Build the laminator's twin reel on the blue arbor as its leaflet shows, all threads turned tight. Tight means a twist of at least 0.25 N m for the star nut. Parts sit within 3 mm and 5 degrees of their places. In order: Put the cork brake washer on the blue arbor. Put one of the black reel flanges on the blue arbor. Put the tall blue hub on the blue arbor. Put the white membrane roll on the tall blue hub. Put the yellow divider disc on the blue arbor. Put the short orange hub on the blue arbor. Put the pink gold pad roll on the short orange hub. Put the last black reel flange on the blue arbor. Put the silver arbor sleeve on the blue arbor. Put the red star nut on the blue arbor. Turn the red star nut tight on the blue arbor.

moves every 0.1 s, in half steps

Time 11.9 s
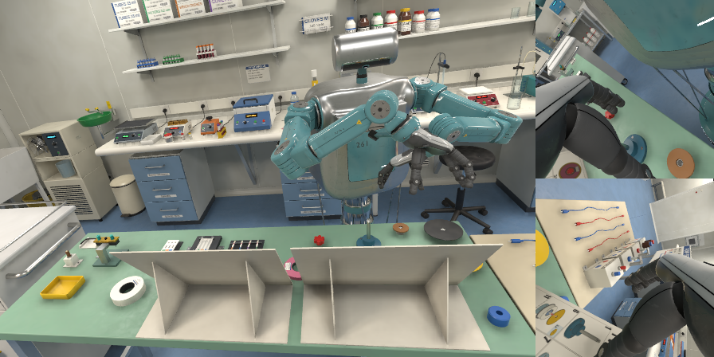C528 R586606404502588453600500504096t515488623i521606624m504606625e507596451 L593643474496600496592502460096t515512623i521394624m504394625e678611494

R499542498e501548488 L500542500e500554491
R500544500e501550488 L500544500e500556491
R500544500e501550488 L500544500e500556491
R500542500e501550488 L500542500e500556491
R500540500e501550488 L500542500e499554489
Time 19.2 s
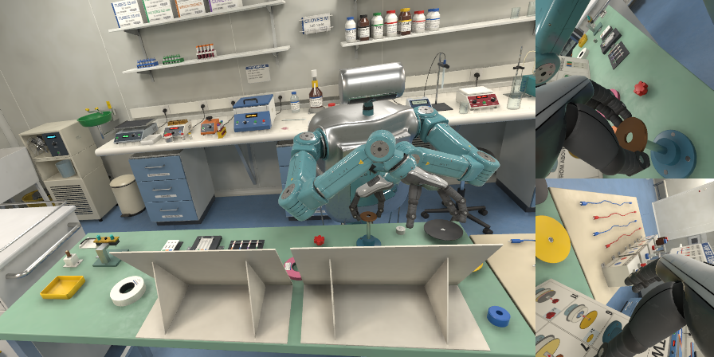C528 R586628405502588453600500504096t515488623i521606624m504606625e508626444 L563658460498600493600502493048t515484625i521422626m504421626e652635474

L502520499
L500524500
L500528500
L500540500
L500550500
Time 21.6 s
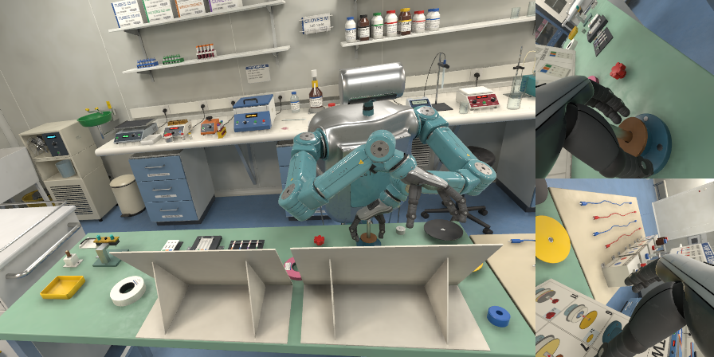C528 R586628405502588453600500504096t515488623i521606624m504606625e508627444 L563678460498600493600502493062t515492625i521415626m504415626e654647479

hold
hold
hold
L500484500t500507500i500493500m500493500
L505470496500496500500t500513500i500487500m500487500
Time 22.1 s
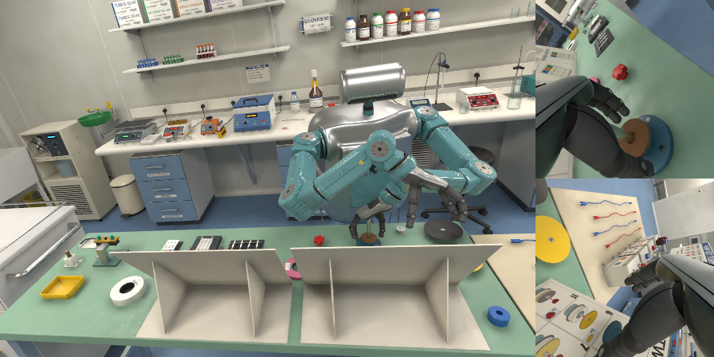C528 R586628405502588453600500504096t515488623i521606624m504606625e508627444 L563677460498600493600502493065t515493625i521413626m504413626e654646479

L519462478500486500500t500517499i500484500m500483500
L534464460498474501500t500514498i500489499m500485500
L545472449497466499500i500492498
L547480443497462499500i500496499
L548486442497462499500
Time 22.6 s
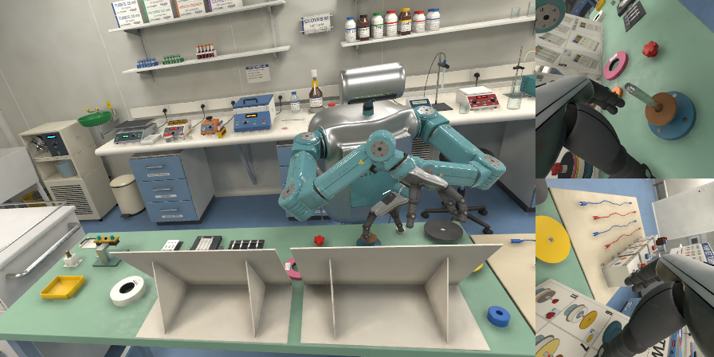C528 R586628405502588453600500504096t515488623i521606624m504606625e508627444 L573668449500600491598502520096t515512623i521394624m504394626e660642478

L548486442495464498500
L548484442495462498500
L546484441497462497500
L545490444497464499500
L541498450497466497500e516488501
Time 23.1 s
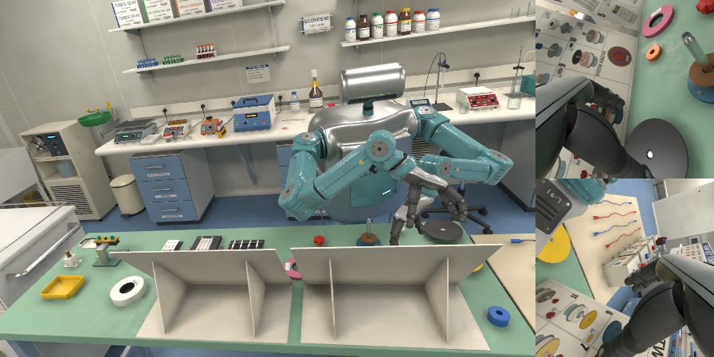C528 R586628405502588453600500504096t515488623i521606624m504606625e508627444 L585665434505599489586502551096t515512623i521394624m504394626e666639479

L527512468497476497500
L511524486497486499500
L502520499500494500500
L500508500
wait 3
Lt500501499i500498499m500500499
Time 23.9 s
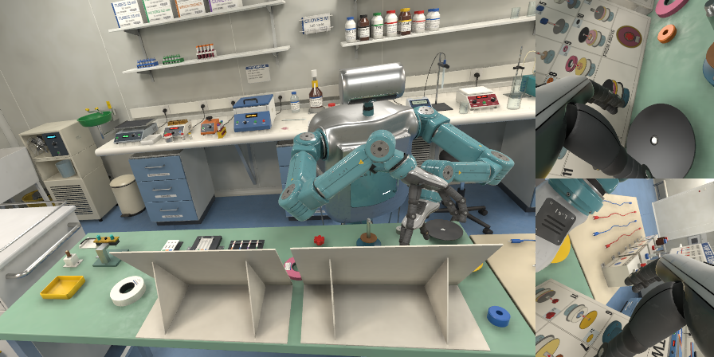C528 R586628405502588453600500504096t515488623i521606624m504606625e508627444 L588669431507599488581501559096t515512623i521394624m504394626e668639480

Lt501507497i500492496m500495497
Lt500515492i500481489m500487492
Lt500521487i500478485m500480487
Lt499518486i500482486m500481486
Lt499510491i500489489
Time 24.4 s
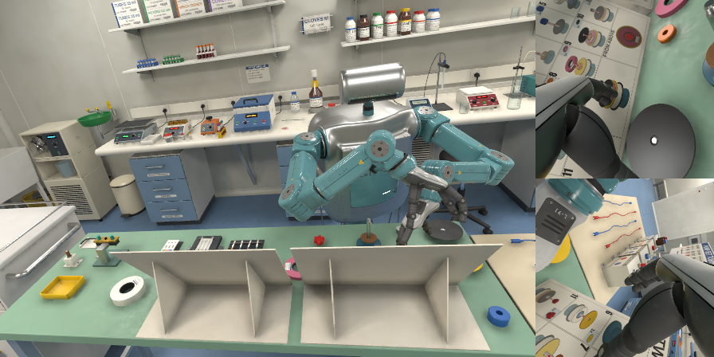C528 R586628405502588453600500504096t515488623i521606624m504606625e508627444 L588669431507599488581501559096t515532612i521375613m504376614e668639480

Lt500504495i500495494
hold
hold
L500510500t500495505i500505505m500505505
L498524501i500510509
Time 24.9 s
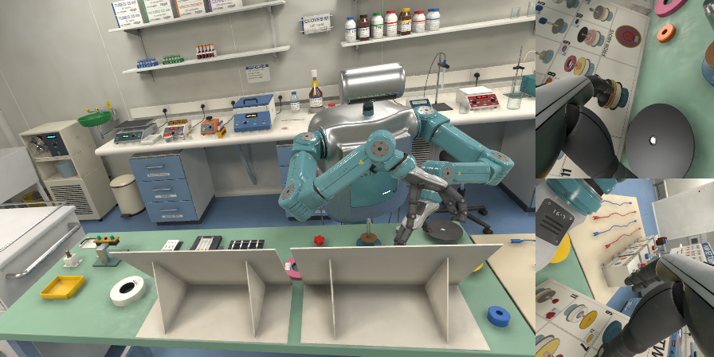C528 R586628405502588453600500504096t515488623i521606624m504606625e508627444 L588669431507599488581501559096t515535607i521371608m504371610e668640480

L498540501i500505504m500506504
L497548499t500497502i500506504m500506504
L500552500t500497502
L500548500
L500540500t500497502
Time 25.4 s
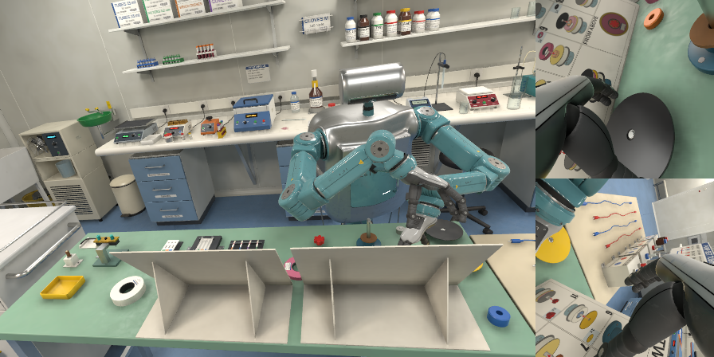C528 R586628405502588453600500504096t515488623i521606624m504606625e508627444 L587682431507599488581501559096t515528613i521380615m504379616e667646482

L500528500t500500501
L500516500t500499501i500503502m500502501
Li500499500m501500500
L500500500t500498501i500502501m500501501
Lt500499500i500499499m500499500
hold
Lt500496502i500503503m500505503
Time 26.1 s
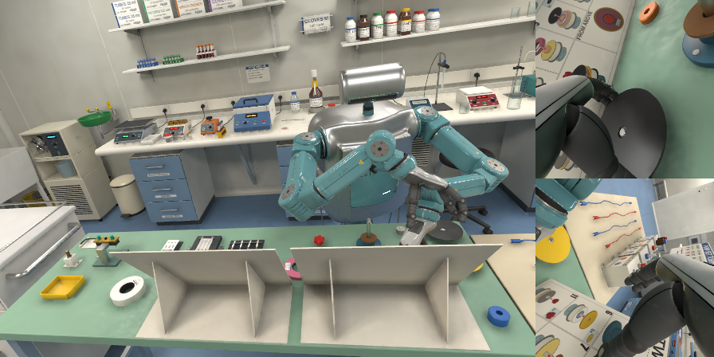C528 R586628405502588453600500504096t515488623i521606624m504606625e508627444 L587685431507599488581501559096t515526615i521381615m504380617e667648483

Lt500495503i500503503m500505503
Li500504503
Li500502500m500501500
Lt500502499i500501500m500500501
Lt501500500m500499500
Lt500498500i500504502m500502501
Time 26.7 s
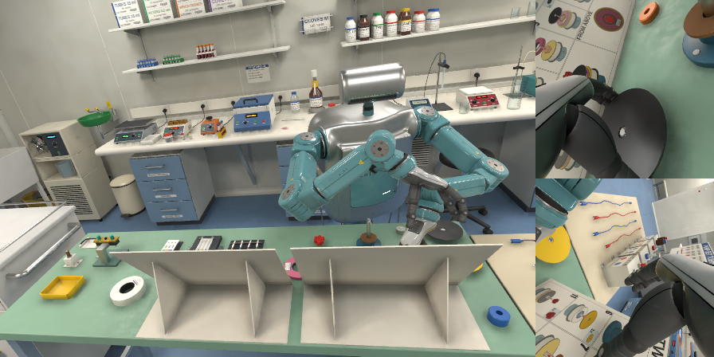C528 R586628405502588453600500504096t515488623i521606624m504606625e508627444 L587685431507599488581501559096t515522617i521385618m504384620e667648483

Lt500501500i500500501m500501500
Lt500499501i500499500
Lt500496502i500501500m500502501
Lt500489504i500506502m500505502
Lt500500499i500501501m500499500
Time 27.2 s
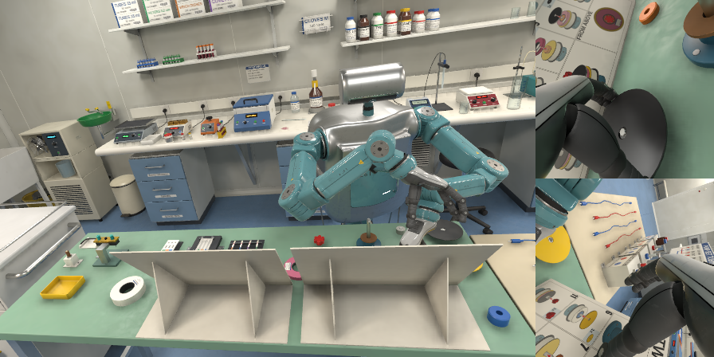C528 R586628405502588453600500504096t515488623i521606624m504606625e508627444 L587685431507599488581501559096t515516620i521388620m504388621e667648483

Lt500498501i500503502m500501500
Lt500493502i500507503m500501500
Lt500488504i500509503m500504501
Lt500491502i500507502
Lt500489503i500509503m500504501
Li500510504m500503501
hold
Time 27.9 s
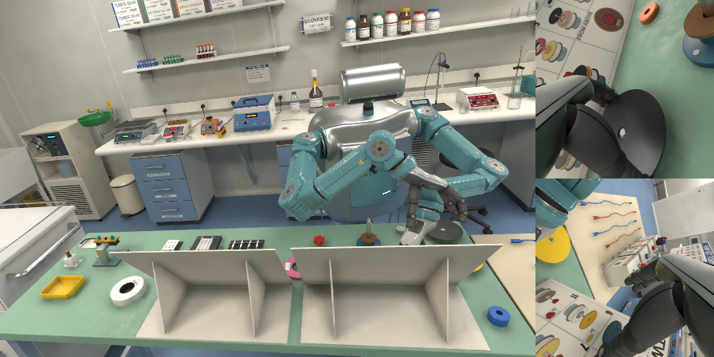C528 R586628405502588453600500504096t515488623i521606624m504606625e508627444 L587685431507599488581501559096t515514621i521389621m504391622e667648483

Lt501490503i499512504
L500496500
L500484500
L500464500
L500442500
L500440500
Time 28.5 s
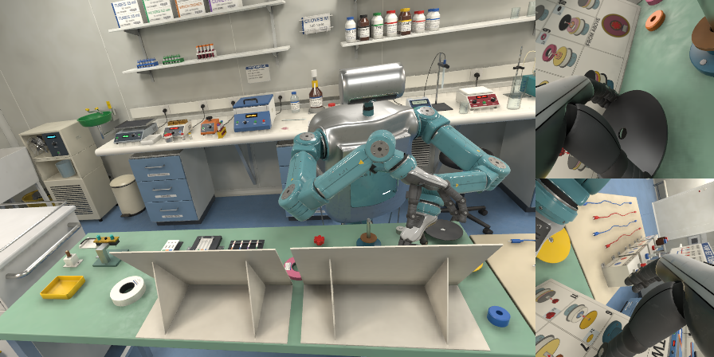C528 R586628405502588453600500504096t515488623i521606624m504606625e508627444 L587678431507599488581501559096t516514622i521389621m504391622e667645482

L499454498
L500474500
L500488500
hold
hold
hold
